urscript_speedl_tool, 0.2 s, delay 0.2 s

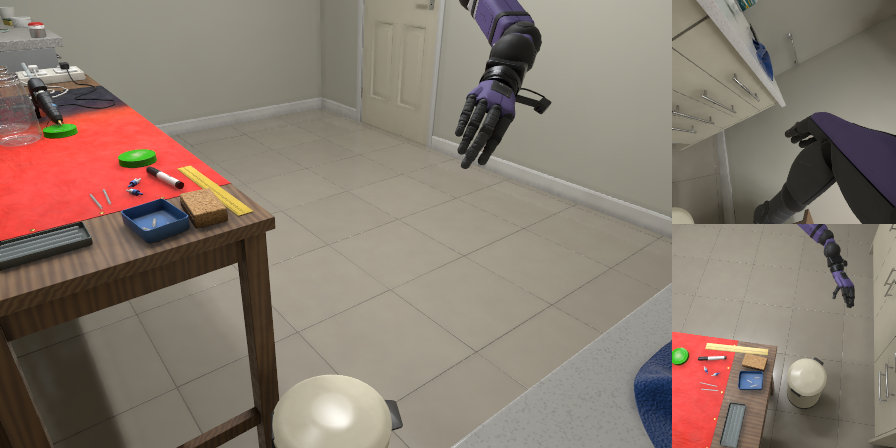R 216 269 719, -47 83 -31, -11 -40 -91, 93, tips 15 -10 122, 21 103 119, 4 105 123, -13 105 119, -28 102 98. Camera 1187, 0 47 88, 100 0 0

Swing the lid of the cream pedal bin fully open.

speedl(in_tool([0.005, -0.022, 0.067, -0.07, -0.34, -0.62]), a=5)
rq_move(0)
set_thumb([0.000, 0.000, 0.000])
set_index([0.000, 0.000, 0.000])
set_middle([0.000, 0.000, 0.000])
set_ring([0.000, 0.000, 0.000])
set_little([0.000, 0.000, 0.000])
